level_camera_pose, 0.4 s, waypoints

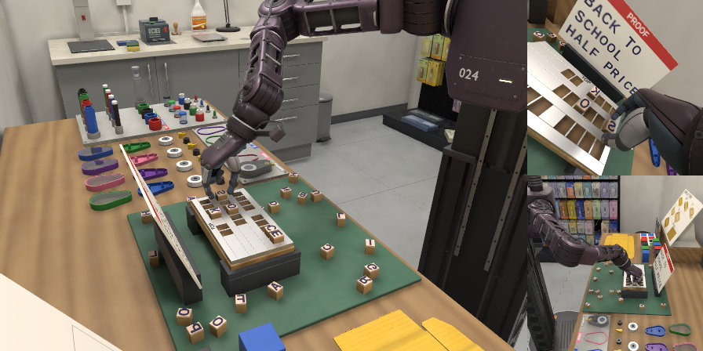R -84 403 707, 0 100 0, -90 0 -44, 15, tips 13 20 104, 13 59 105, 5 36 61, -8 34 54, -18 32 49. Base. Camera 491, 0 46 89, 100 0 0
R479601427500600500410500456015t500500500i500500500m500500500r500500500l500500500 B500500500

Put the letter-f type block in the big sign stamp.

R480594421494600497410493456015t499500500i500499500m500500501r500500501l500500501
